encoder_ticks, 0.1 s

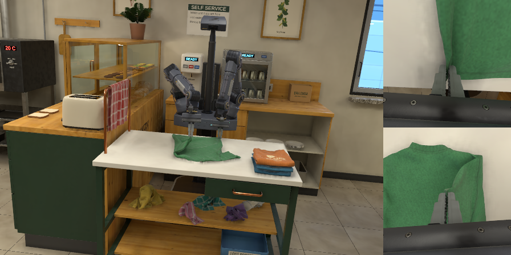R joints -8 62 20 60 -49 57 35, 664 -40 896, 29 3 -96, 9 -100 0, 3. L joints -34 43 -23 128 -12 18 27, 334 120 799, -1 0 -100, -2 -100 0, 4. Torso joints 493. Base. Camera 2509 166 1452, -96 -11 -27, -13 99 6
1957,2749,2274,2735,1494,2696,2442,3,1658,2536,1786,3504,1908,2253,2355,4,493,0,0,2048

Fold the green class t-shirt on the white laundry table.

1938,2775,2266,2725,1490,2686,2457,5,1658,2536,1785,3503,1908,2253,2355,0,493,0,0,2048
